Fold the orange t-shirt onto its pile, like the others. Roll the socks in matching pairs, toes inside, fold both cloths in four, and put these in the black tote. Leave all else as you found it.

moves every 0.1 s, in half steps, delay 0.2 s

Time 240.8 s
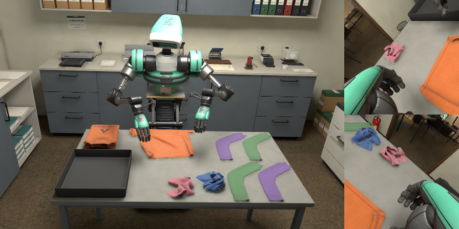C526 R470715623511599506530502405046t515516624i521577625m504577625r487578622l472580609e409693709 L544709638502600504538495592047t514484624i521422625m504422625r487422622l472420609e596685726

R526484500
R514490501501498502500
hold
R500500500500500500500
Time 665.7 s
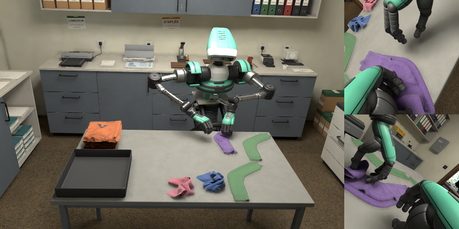C526 R564737681531593479577462449020t515529624i521565625m504565625r487565622l472568610e471677756 L597743695507599515542484589036t515479624i521428625m504428625r488428622l472426610e678689750

L503494505475500513500
L503492505474500511500
L501494506474500511500t500501500i500499500r500499500l500499500
L501494506475500513500
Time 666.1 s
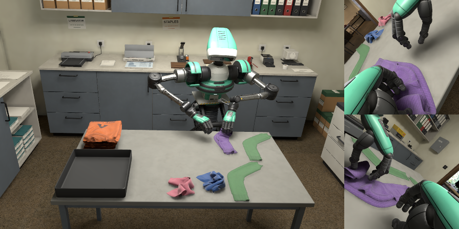C526 R564737681531593479577462449020t515529624i521565625m504565625r487565622l472568610e471677756 L598742695498600495543505590035t515478624i521429625m504428625r488428622l472426610e686692755

L503496505475500513500t500502500i500498500m500499500l500498500
L502494503474498511500r500499500e519518528
L502494503476498510500t500502500i500498500m500498500r500498500
L501494506477500512500
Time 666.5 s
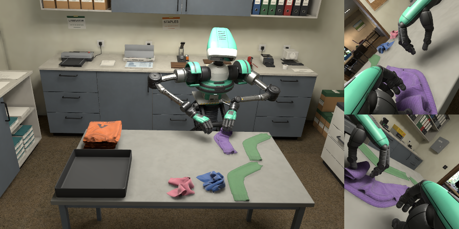C526 R564737681531593479577462449020t515529624i521565625m504565625r487565622l472568610e471677756 L598741695489597477541526588037t515479624i521427625m504427625r488427622l472424610e691697761

L501498506478502511500t500498500i500502500m500502500r500502500l500501500
L503498505482500509500t501495500m500501500r500506500l500505500
L504500507485500507500t501498500i500501500m500501500r500502500l500500499
L505502509485500507500t500499500r500504500l500504500
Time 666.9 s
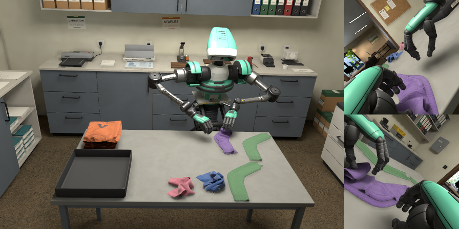C526 R564737681531593479577462449020t515529624i521565625m504565625r487565622l472568610e471677756 L598739696482590461538543582037t515479624i521427625m504427625r488427622l472424610e695701767

L505500509484500508500t501492498i500504499m500503499r500504500l500504500
L505500511482500509500t500499500i500502500m500502500r500503500l500502500
L506502510480498510500t500497500i500504500m500504500r500505500l500505500
L505504509476498510500t499499501m500503501
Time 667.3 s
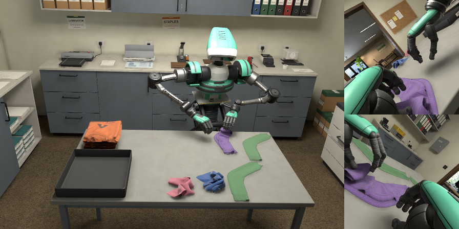C526 R564737681531593479577462449020t515529624i521565625m504565625r487565622l472568610e471677756 L599739697477584451536554576029t516474624i521430625m504429625r488432622l472430609e697706773

L505504509476500510500i500504500m500504500r500504500l500505500
L502502508490500504500t500497500i500504500m500505500e502510515
L501500502507500496500t500496500i500504500m500505500r500502500l500503500
L500500500515500493500t500496500i500504500m500505500
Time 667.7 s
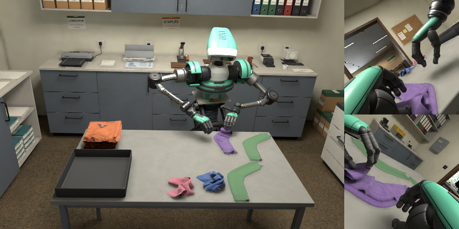C526 R564737681531593479577462449020t515529624i521565625m504565625r487565622l472568610e471677756 L599740699472574439531568567024t515472624i521433625m504433625r488436622l472434609e697714782

L498500501516500492500t500496500i500504500m500504500r500502500
L498500501518500491500t500497499i500501500m500501500r500504500l500504500
L499500498521502492500t501490497i500504499m500502499r500505500l500504500
L499500498523500491500t499500500i500499500m501500500r500502500l500502500
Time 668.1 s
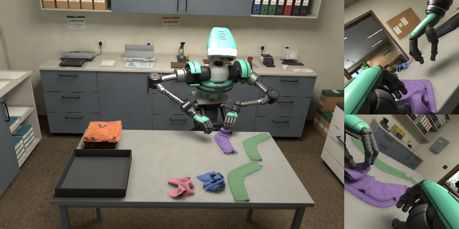C526 R564737681531593479577462449020t515529624i521565625m504565625r487565622l472568610e471677756 L599740699476581446534559573014t515468624i521438625m504439625r488439622l472437609e698710779

L499500498522500489500t500494498i500504499m500502499r500502500l501502500
L499500498523500488500t501487495i499508497m500504498
L499498498524500490500t503478491i499512496m500507498
L499498498526500489500
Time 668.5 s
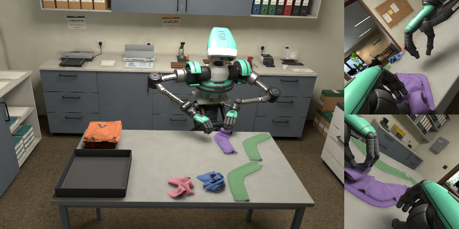C526 R564737681531593479577462449020t515529624i521565625m504565625r487565622l472568610e471677756 L600741699482590460538544581006t515462622i521441624m504440624r488442622l472440609e697705772

L499500498527500486500t501491496i500506498r500501500l500501500e486462462
L498500497527500486500t499513505i500496502m500497502r500498500l500498500
L498500497528500488500t500511505r500501500l500501500
L498500497529500487500t500511505i500498502m500496502r500498500l500498500
